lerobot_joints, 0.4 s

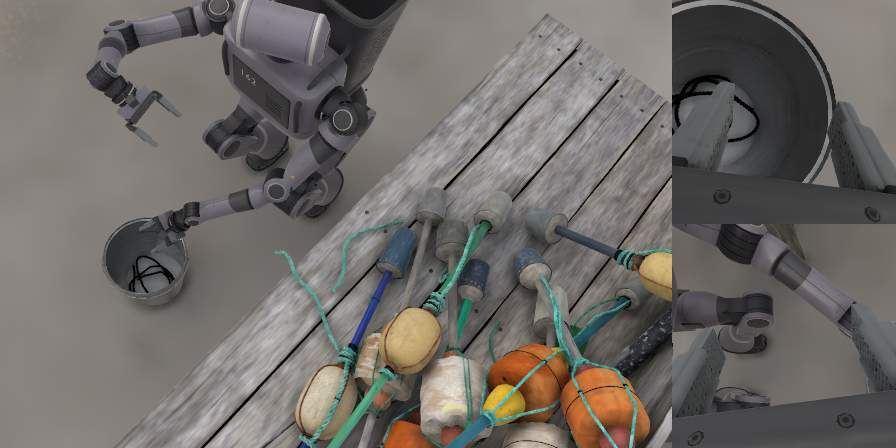R joints 79 36 -50 90 -59 91 -32, 426 -90 832, -24 74 -63, 97 15 -19, 94. L joints 46 -8 -65 32 -147 22 38, 594 -56 381, 59 -43 -69, -26 -90 34, 70. Torso joints 66. Camera 950 760 2450, -36 -18 -91, -66 74 11
{"right_j1.pos": 78.7, "right_j2.pos": 35.7, "right_j3.pos": -50.0, "right_j4.pos": 90.3, "right_j5.pos": -58.6, "right_j6.pos": 90.8, "right_j7.pos": -32.0, "right_grip.pos": 100, "left_j1.pos": 45.5, "left_j2.pos": -8.3, "left_j3.pos": -64.6, "left_j4.pos": 31.9, "left_j5.pos": -147.2, "left_j6.pos": 21.5, "left_j7.pos": 37.6, "left_grip.pos": 75, "t1.pos": 66.3}

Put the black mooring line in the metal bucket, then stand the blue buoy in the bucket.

{"right_j1.pos": 78.2, "right_j2.pos": 36.0, "right_j3.pos": -50.2, "right_j4.pos": 90.7, "right_j5.pos": -58.9, "right_j6.pos": 90.3, "right_j7.pos": -32.4, "right_grip.pos": 100, "left_j1.pos": 45.8, "left_j2.pos": -9.4, "left_j3.pos": -65.0, "left_j4.pos": 29.0, "left_j5.pos": -145.2, "left_j6.pos": 19.9, "left_j7.pos": 35.8, "left_grip.pos": 75, "t1.pos": 109.8}
